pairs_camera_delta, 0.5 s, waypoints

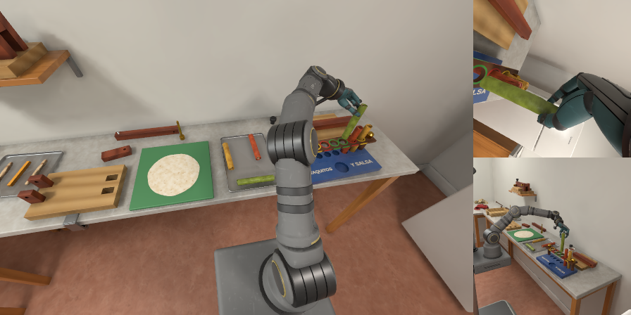R 422 -159 644, 67 74 4, 62 -60 50, 10, tips 13 24 105, 12 56 105, 5 36 57. Base. Head -10 50. Camera 630, 0 -64 -77

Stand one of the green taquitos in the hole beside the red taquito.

position x=+6 y=+8 z=+15 rotation rx=+0.4 ry=-0.1 rz=+0.2 grip=-10 thumb thumb_x=+1 thumb_y=+5 thumb_z=-1 index index_x=+1 index_y=-5 index_z=-1 middle middle_x=+0 middle_y=+0 middle_z=+1 | base forward=+0 left=+0 turn_left=+0.0 | head pan=+0.1 tilt=+0.0
